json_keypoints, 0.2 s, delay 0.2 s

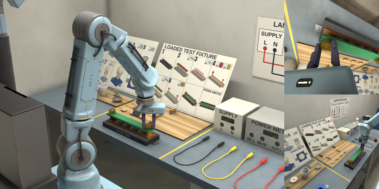R 381 -17 75, 0 0 -100, -58 82 0, 27. Camera -598 -945 736, 67 65 -37, 69 -72 -1
{"arm": {"points": [381.0, -16.6, 195.0, 394.6, -36.1, 75.1, 367.7, 2.0, 74.9]}}

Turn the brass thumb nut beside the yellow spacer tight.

{"arm": {"points": [391.0, -14.2, 194.9, 388.6, -32.4, 74.9, 395.1, 4.2, 75.0]}}
